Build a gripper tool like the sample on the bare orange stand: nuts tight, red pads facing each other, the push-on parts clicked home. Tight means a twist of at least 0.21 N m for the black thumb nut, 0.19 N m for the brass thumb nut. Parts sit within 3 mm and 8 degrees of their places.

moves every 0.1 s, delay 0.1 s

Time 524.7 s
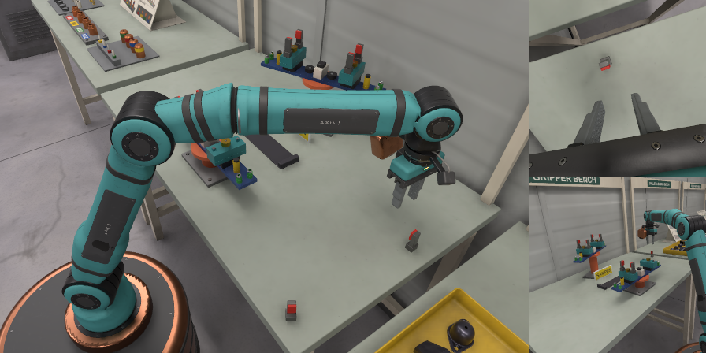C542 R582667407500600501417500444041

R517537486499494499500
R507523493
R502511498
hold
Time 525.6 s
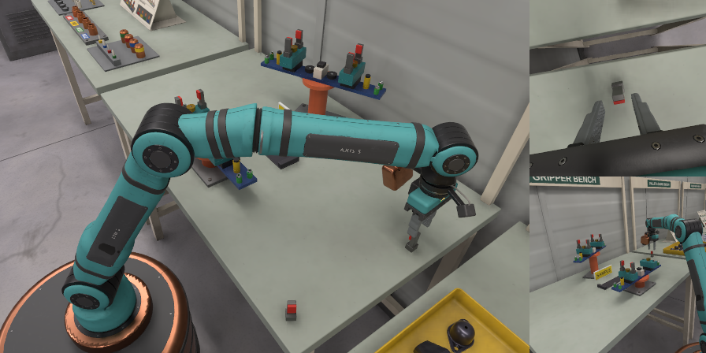C542 R588679402500600500421500438041

R498498501
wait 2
R498504501500501500500
R498511500
R498521500500502500500
R499527500
R499528500
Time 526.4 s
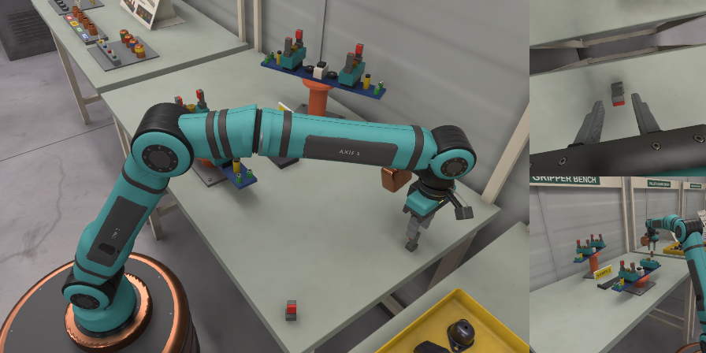C542 R588682402500600500421500439041

R499525500
R498517500
R498510500
hold
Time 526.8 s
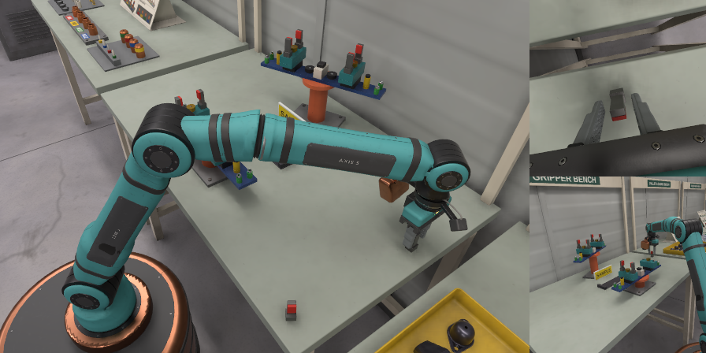C542 R588690402500600500420500440041

hold
hold
R499499501500500500460
hold
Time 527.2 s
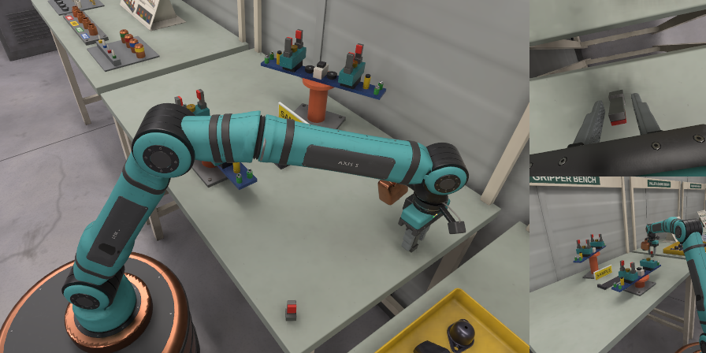C542 R588692402500600500420500440037

hold
R499498500
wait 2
R499489501
R497479501
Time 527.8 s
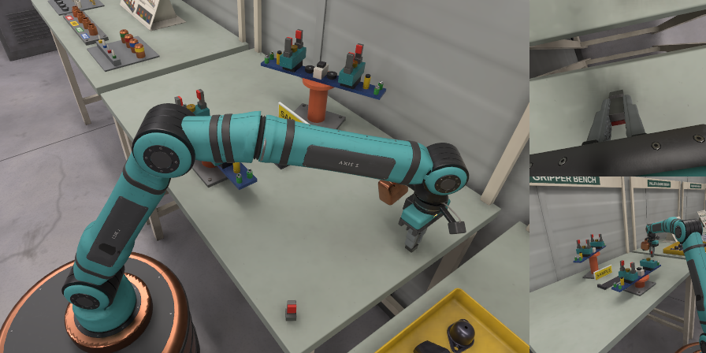C542 R588692402500600500420500440018

R490461504500503500500
R481447508500507500500
R468440514500512500500
R455440520500516500500
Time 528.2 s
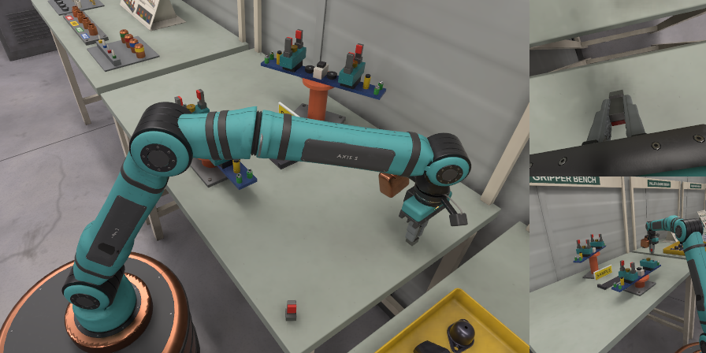C542 R585681403500600500418500443018

R445447524500520500500
R438453527500523500500
R433461529500525500500
R430466531500526500500
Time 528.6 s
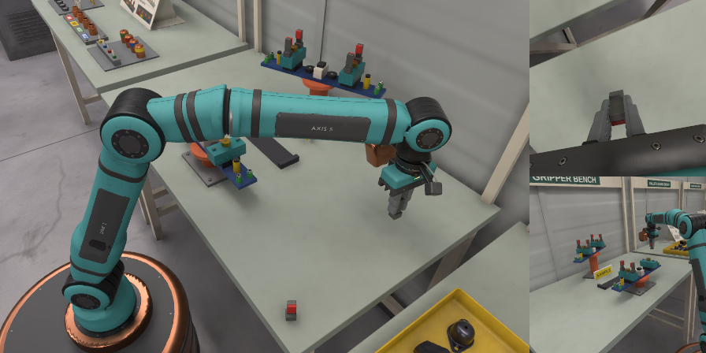C542 R570666410500600500408500460018

R428471532500527500500
R426475532500527500500
R426478532500528500500
R425481532500528500500
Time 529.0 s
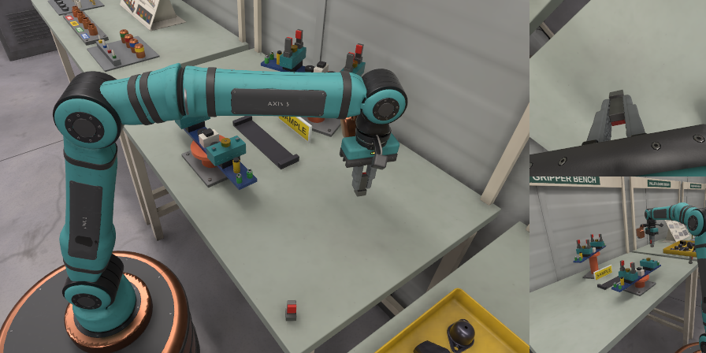C542 R549657419500600499401500487018

R425483532501528500500
R424485533501528500500
R424487533501528500500
R423489533500528501500
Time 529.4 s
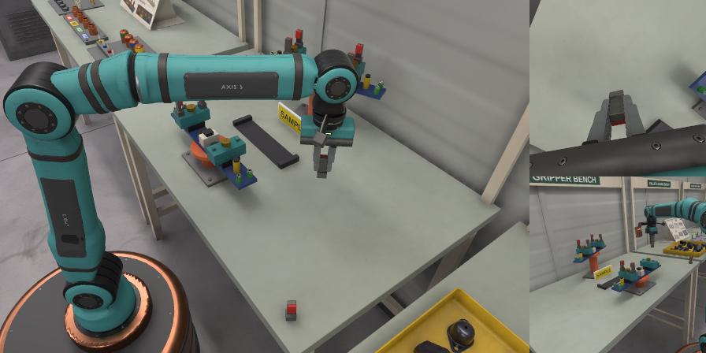C542 R530653427500600500401501512018

R424491533500528501500
R424493533500528501500
R424494533501529500500
R423496533501529500500
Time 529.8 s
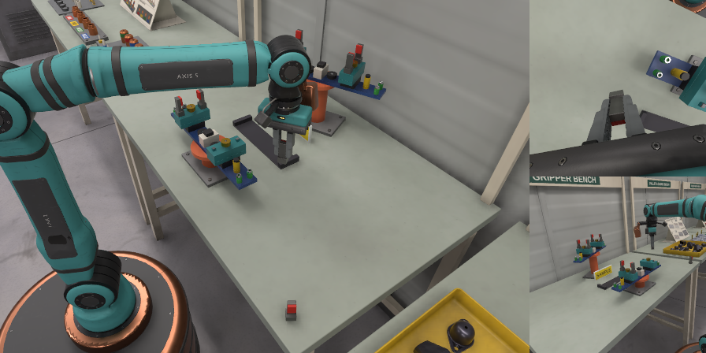C542 R507651437500600499409500541018

R423498533501529500500
R424500532501528500500
R428503531500527500500
R434505528500524500500
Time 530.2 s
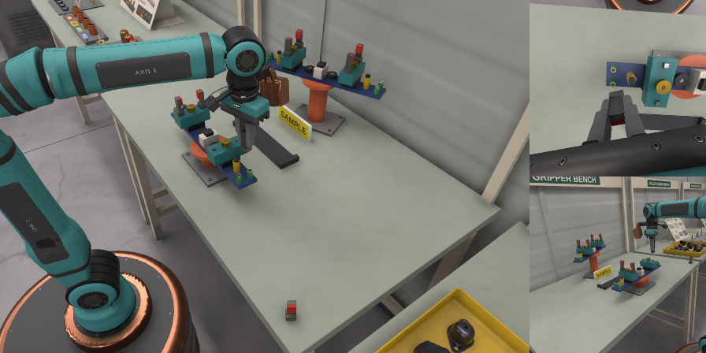C542 R485650447500600500425500566018

R450509521500519500500
R467511514501512501500
R483509507
hold
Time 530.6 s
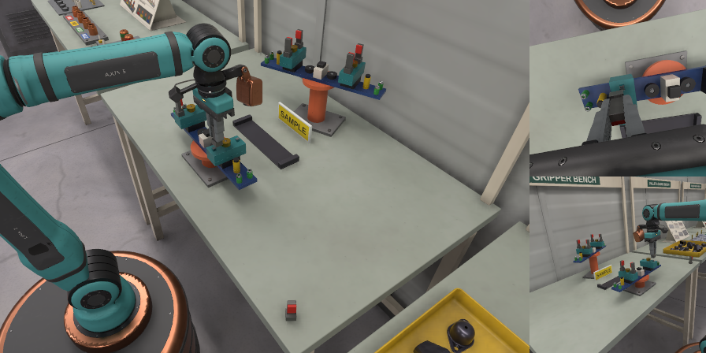C542 R468652454501600499441501581018

R496502501500501500500
hold
hold
hold
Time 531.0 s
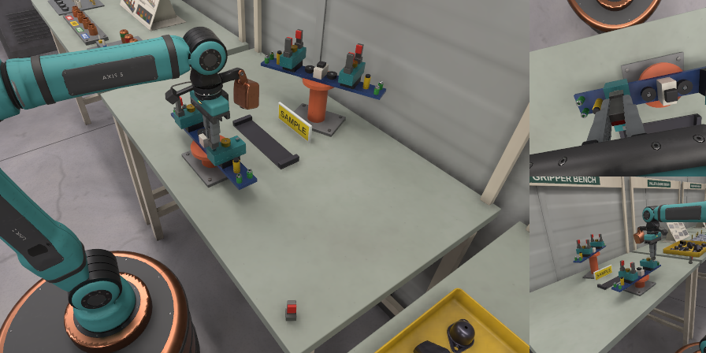C542 R466654455500600500443500582018

hold
hold
R500499499
R500499498
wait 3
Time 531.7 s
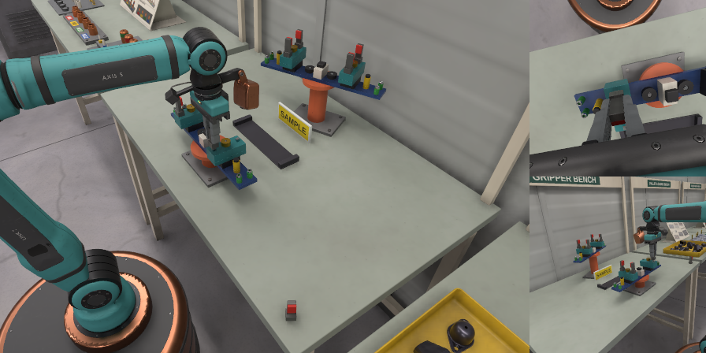C542 R466654455500600500443500582018

hold
R499503500
R499507500
R499510500
R499512500
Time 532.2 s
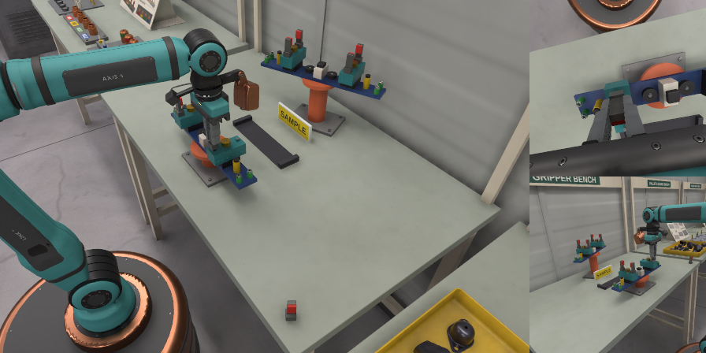C542 R466655455500600500443500582018

R499512500
R499512500
R499510500
R499509500
R499506500
